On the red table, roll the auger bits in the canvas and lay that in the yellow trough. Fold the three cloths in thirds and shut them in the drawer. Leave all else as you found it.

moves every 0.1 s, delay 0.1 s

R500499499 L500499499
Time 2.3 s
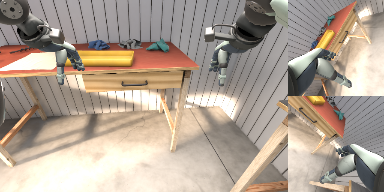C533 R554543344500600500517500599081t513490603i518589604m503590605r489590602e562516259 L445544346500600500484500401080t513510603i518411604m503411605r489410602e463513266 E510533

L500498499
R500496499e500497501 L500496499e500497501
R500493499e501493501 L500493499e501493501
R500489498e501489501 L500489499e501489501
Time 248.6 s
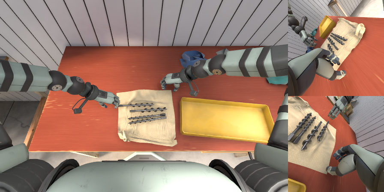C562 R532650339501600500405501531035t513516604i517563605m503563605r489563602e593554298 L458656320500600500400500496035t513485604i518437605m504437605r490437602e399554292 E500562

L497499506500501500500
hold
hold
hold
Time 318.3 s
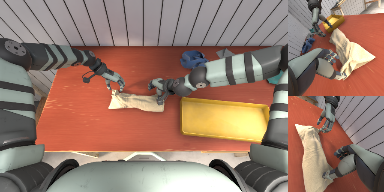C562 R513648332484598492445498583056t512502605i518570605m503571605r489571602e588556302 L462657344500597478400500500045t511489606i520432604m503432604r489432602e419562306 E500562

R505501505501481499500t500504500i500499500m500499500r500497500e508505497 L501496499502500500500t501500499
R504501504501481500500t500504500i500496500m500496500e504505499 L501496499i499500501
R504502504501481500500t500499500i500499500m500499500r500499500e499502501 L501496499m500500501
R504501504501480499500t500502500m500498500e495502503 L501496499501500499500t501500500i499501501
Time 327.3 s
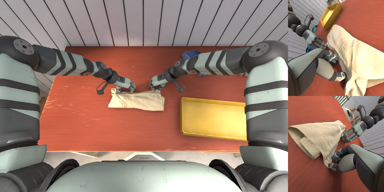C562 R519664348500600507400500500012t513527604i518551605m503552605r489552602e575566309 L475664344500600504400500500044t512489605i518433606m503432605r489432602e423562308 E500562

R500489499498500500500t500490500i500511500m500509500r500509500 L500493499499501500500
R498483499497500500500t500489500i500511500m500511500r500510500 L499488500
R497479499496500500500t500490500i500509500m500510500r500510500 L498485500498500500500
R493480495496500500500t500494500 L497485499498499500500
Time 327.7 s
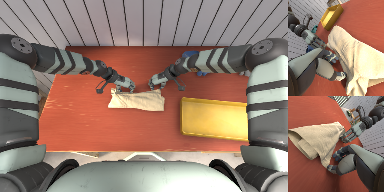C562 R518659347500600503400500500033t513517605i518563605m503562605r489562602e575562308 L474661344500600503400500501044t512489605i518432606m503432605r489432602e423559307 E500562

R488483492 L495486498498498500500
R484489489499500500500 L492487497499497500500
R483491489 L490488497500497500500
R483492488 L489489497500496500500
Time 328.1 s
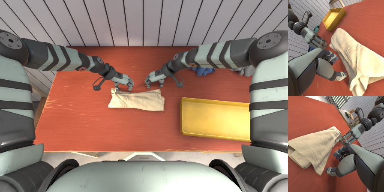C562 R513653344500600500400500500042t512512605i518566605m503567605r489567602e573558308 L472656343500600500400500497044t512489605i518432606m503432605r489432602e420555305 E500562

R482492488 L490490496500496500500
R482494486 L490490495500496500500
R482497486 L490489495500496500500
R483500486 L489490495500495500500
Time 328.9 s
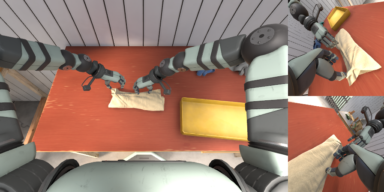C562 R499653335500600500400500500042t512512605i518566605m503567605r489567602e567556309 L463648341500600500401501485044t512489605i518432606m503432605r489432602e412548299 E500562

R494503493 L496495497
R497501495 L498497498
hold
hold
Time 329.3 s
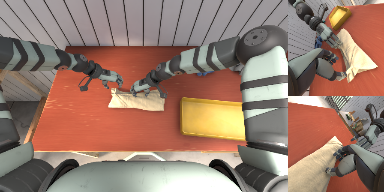C562 R497654332500600500400500500042t512512605i518566605m503567605r489567602e565557309 L462647340501600500401501484044t512489605i518432606m503432605r489432602e411547298 E500562

hold
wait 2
R501501499e502507501
R501502499e502507501
R501503499
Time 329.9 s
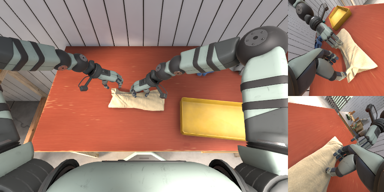C562 R497654333500600500400500500042t512512605i518566605m503567605r489567602e566558310 L462647340501600500401501484044t512489605i518432606m503432605r489432602e411547298 E500562

R501503499
R501504499
R501504499
R501504499
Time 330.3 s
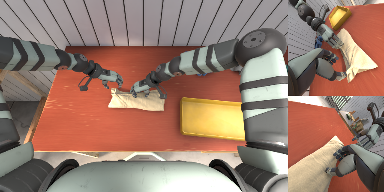C562 R497656333500600500400500500042t512512605i518566605m503567605r489567602e566559310 L462647340501600500401501484044t512489605i518432606m503432605r489432602e411547298 E500562

R501504499
R501504499
R501504499
R501504499
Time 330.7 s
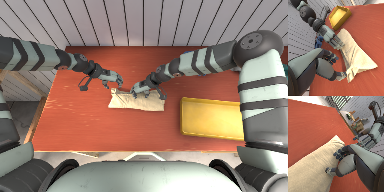C562 R497658333500600500400500500042t512512605i518567605m503567605r489567602e566561310 L462647340501600500401501484044t512489605i518432606m503432605r489432602e411547298 E500562

R501504499
R501503499499500501500
R501499499500500500500
Ri500500501
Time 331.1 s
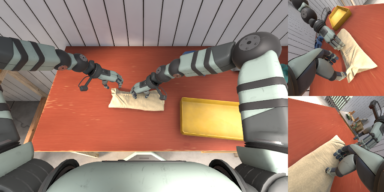C562 R497658333499600500400499500042t512512605i518567605m503567605r489567602e566561310 L462647341501600500401501484044t512489605i518432606m503432605r489432602e411547298 E500562

hold
hold
hold
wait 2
R500500497i500500499
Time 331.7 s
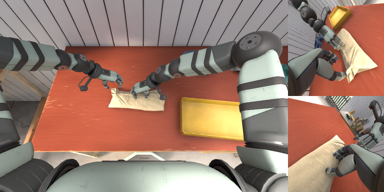C562 R497658333500600500400500500042t513512605i518566606m503567605r489567602e566561310 L462647340501600500401501484044t512489605i518432606m503432605r489432602e411547298 E500562

R500500495
R501500494
R501500495i500501500
R501500494
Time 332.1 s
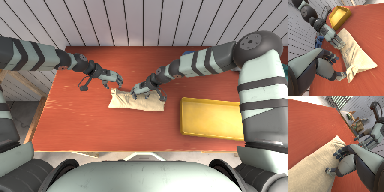C562 R497658331500600500400500500042t512512605i517566605m503567605r489567602e566561310 L462647340501600500401501484044t512489605i518432606m503432605r489432602e411547298 E500562

R501501494499500500500
R501501494
R500500494
R501500494
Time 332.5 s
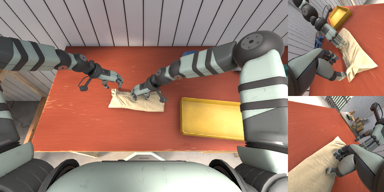C562 R497658329500600500400500500042t512512605i517567605m503567605r489567602e566560310 L462647340501600500401501484044t512489605i518432606m503432605r489432602e411547298 E500562

R501501494
R501501494t502500500
R501501494
R501500494
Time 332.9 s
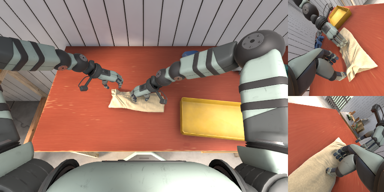C562 R497658328500600500400500500042t512512604i517567605m503567605r489567602e566560310 L462647340501600500401501484044t512489605i518432606m503432605r489432602e411547298 E500562

R501500494
R501501494t502499500
R501500495m501500501
R501500495
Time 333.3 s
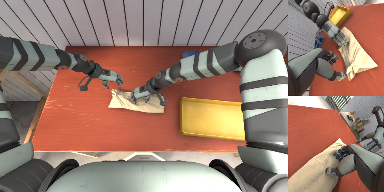C562 R497658326500600500400500500042t513512604i517567605m503567605r489567602e567560310 L462647340501600500401501484044t512489605i518432606m503432605r489432602e411547298 E500562

R500500494
R500500494t499500500
R500500495m500501500
R501500495
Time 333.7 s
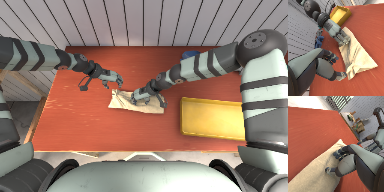C562 R497658324500600499400500500042t513512604i517567605m504567606r489567602e567559310 L462647340501600500401501484044t512489605i518432606m503432605r489432602e411547298 E500562

R501500495m499500499
R501500495
R500500495
R500501495
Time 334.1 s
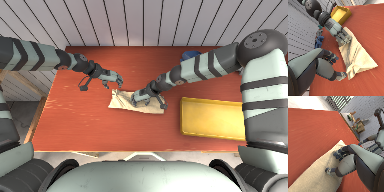C562 R497659322500600499400500500042t513512604i517567605m503567605r489567602e567559310 L462647340501600500401501484044t512489605i518432606m503432605r489432602e411547298 E500562

R500501494
R501501494
R501501494
R501501495
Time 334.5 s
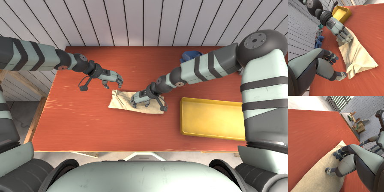C562 R497659320500600499400500500042t513512604i517567605m503567605r489567602e567560310 L462647340501600500401501484044t512489605i518432606m503432605r489432602e411547298 E500562

R501500495
R501500495
R500501495
hold
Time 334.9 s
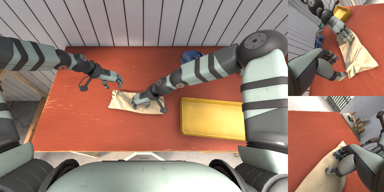C562 R497660319500600500400500500042t513512604i517567605m503566605r489567602e567560310 L462647340501600500401501484044t512489605i518432606m503432605r489432602e411547298 E500562

Rm500500501
hold
Rm501501501
R501498499t500498500i500502500m501504501r500502500
R503493499t500494500i500505500m501509501r500506500
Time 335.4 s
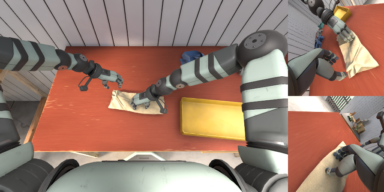C562 R497659318500600499400500500043t513512604i517567605m504567605r489567602e568560310 L462647340501600500401501484044t512489605i518432606m503432605r489432602e411547298 E500562

R505487499500501500500t500491500i500509500m500513500r500509500
R509481501501504500500t500489500i500511500m500511499r500511500
R513478504501508500500t500488500i500511500m500510499r500511500
R517481507500513500500t500488500i500510500m500509500r500511500
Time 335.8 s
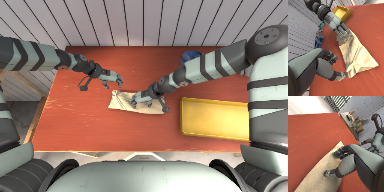C562 R500653319500600500400500506067t513500605i518579605m504580605r489579602e572554307 L462647340501600500401501484044t512489605i518432606m503432605r489432602e411547298 E500562

R520486508500516499500t500489499i500510499m500510500r500509500
R519489508500516499500t500493498i500508498r500508499
R517491507500514500500
R513493505500511500500t500498499
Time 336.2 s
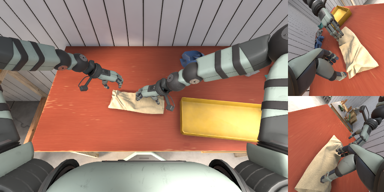C562 R507648323500600500404500528081t513490603i518588604m504590605r489590602e579550304 L462647340501600500401501484044t512489605i518432606m503432605r489432602e411547298 E500562

R509494504500508500500
Ri500503499
hold
hold
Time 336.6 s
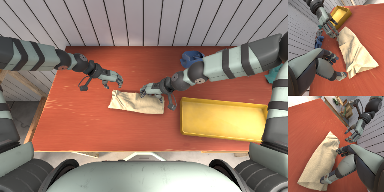C562 R509646324500600500406500535081t513489603i517589604m504590605r489590602e581548303 L462647340501600500401501484044t512489605i518432606m503432605r489432602e411547298 E500562

hold
hold
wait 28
R501500499500504501500t500502501i500498501m500498500r500498501 L502499498500496500500t500502500i500498500m501498500r500498500
R502500499500509502500t500498499i500501499m500502499r500502499 L503499496500491500500t500506500i500495500m501495500r500494500
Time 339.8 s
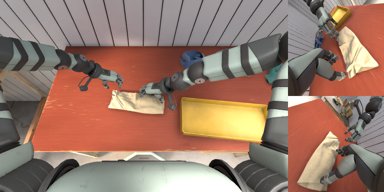C562 R509646324500600500407500536081t513489603i518590604m504590605r489590602e581549303 L462647340501600500402501482045t512489605i518432606m503432605r489432602e411547298 E500562

R502500499500513503500t500495497i500505497m500506497r500506497 L504499494500485500500t500509500i500492500m500492500r500491500
R502500498500516503500t499491496i500509495m500510495r500509495 L505499493500482500500t500511500i500490500m500490500r500489500
R501500499500518503500t500490494i500511493m500511493r500509495 L506499493500480500500t500511500i500489500m500489500r500489500
R501500499500518503500t500491496i500508495r500508495e503508501 L506499494500480500500t500511499i500491500m500488500r500489500
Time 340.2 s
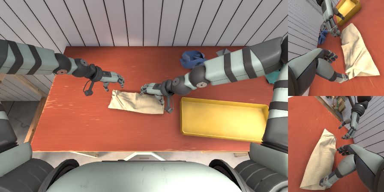C562 R510647324496600500417497555081t512481599i518597600m504598600r489598598e583550302 L464647338501600500409501459067t512501605i518420606m503421605r489420602e408545296 E500562

R502501499500518504500t499495497 L506499494500480500500t500511498i500489498m500488499r500491499
R502501499499518504500t500498498 L506499493500480500500t501511496i500489496m500488497r500489497
R502501499499517503500t499499499i500501499 L507500493500480500500t500512494i500489494m500489495r500488495
R501501499500517503500t501500499 L507501493500480499500t500511494i500487492m500489494r500489495
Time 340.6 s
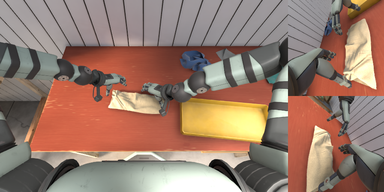C562 R510647324491600501434493575081t512477596i518602597m504603597r489603594e583553303 L466647336501600500425501434080t513515601i518409603m503406603r489407600e408544296 E500562

R501502498500518504500 L507502493500480498500t500508495i500488493m500492495r500491495
R501503498499518504500 L507503493500481497500t499505497i500490494
R501504499499518503500 L508505492500481496500i500494496
R501505499499517503500 L509507492500481495500t500501499
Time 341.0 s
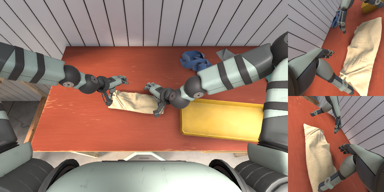C562 R511649324486599503456491589081t513477596i518602596m504603597r489603594e579554305 L469648334505600501446503416080t512522597i517400599m503398598r489398595e411545298 E500562

R500507498499517504500 L510510491500482493500i500497497e504516509
R500509498499517504500 L510511491501482492500i500497497
R499509499499517504500 L509511491501483492500
R499509499499515504500 L509510493501486492500
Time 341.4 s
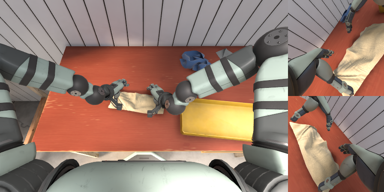C562 R510652324482598505479491597081t513477596i518602596m504603597r489603594e572557308 L474653331515599504470508405080t512522597i517400599m503398598r489398595e413552302 E500562

R500507498499511503500 L507508494501489494500
R500505498500508502500 L505505495501492496500
R500502499500505501500 L504502497500496498500
L502500498500499499500
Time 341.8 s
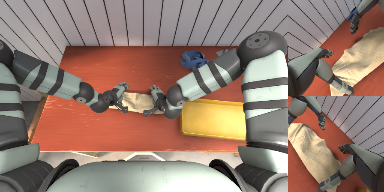C562 R510655324479598507492491599081t513477596i518602596m504603597r489603594e567561310 L476655329521598507483510402080t512522597i517400599m503398598r489398595e415557304 E500562

hold
hold
L500500499
hold
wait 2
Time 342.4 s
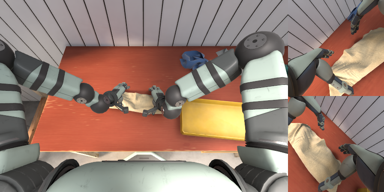C562 R510655324479598507492491599081t513477596i518602596m504603597r489603594e567561310 L476655329521598507483510402080t512522597i517400599m503398598r489398595e415557304 E500562

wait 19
R500501499 L501500499
R499502499 L501502499
R499504499 L501504500
R498504499 L501505500
R498505499 L502506499
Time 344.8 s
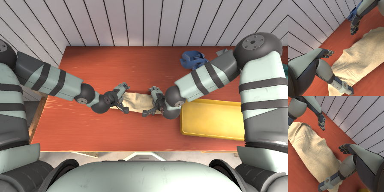C562 R510656324480598507492491599081t513477596i518602596m504603597r489603594e566562310 L476657329521598507483511402080t512522597i517400599m503398598r489398595e415558304 E500562

R498505499 L502506499
R499505499 L502505499499500500500
R499505499 L502505499
R499505499 L502505499
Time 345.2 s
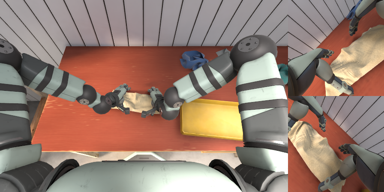C562 R509659324480598507492491599081t513477596i518602596m504603597r489603594e565564311 L477659329521598506483510402080t512522597i517400599m503398598r489398595e416560305 E500562

R498505499 L501505499
R499505499e502507500 L501505499
R499505499 L501506499
R499505499 L501506499
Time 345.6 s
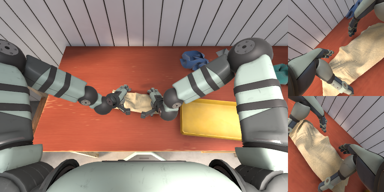C562 R509661324480598507492491599081t513477596i518602596m504603597r489603594e565566311 L478662329521598506482509402080t512522597i517400599m503398598r489398595e417562306 E500562

R499505499 L501505499
R499505499 L501505499
R499505499 L501505499
R499505498 L501505499
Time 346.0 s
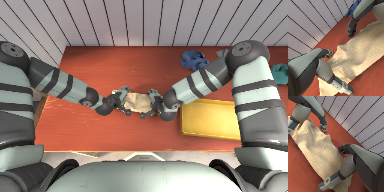C562 R508663325479598507492491599081t513477596i518602596m504603597r489603594e564568311 L478664329521598506482509402080t512522597i517400599m503398598r489398595e418564306 E500562

R500505498 L501505499
R500504499 L501504499
L501502499
hold
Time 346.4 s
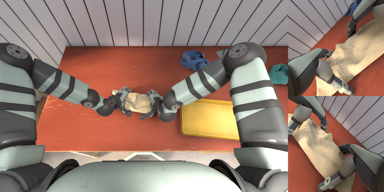C562 R508665324479598507492491599081t513477596i518602596m504603597r489603594e564569311 L478666329521598506482509402080t512523596i517400599m503398598r489398595e419566307 E500562

L500499499
hold
Lt501500499
hold
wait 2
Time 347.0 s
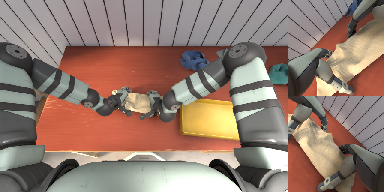C562 R508665324479598507492491599081t513477596i518602596m504603597r489603594e564569311 L478665329521598506482509402080t513522596i517399599m503398598r489398595e419565307 E500562

R500497499499500501500t500503502i500498502m500497502r500497502 L501498499t500498502i500511505m500503502r500504502
R500495500t500506504i500494504m500494504r500493504 L502497499501499500500t500495504i500517507m500506504r500507504
Rt500509506i500491506m500491506r500490506 L502496499t500491506i500518505m500509506r500510506
R500496500t500510505i500489506m500489506r500489506 L501497498t500489506i501512502m500511506r500511505
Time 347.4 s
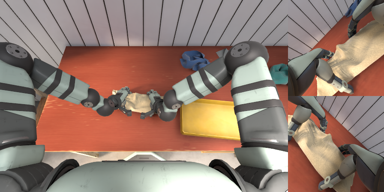C562 R508664325479598506492492599081t513482599i518597600m504597601r489597598e565568311 L478665329521598506483510402080t513518599i517416606m503403602r489404599e419565307 E500562

R500497500t500507504i500489506m500489505r500489504 L500497498i501509499m500512503r500511504
R500497500t500507503i500488504m500488502r500489502 Lt500492503i500508499m500512501r500511502
R500498500t500505502i500489502m500489501r500490501 Lt500491502i500510500m500511500r500510501
R500499500t500507502i500491501m500489500r500490500 L500499499t500488501i500506500m500511500r500510500
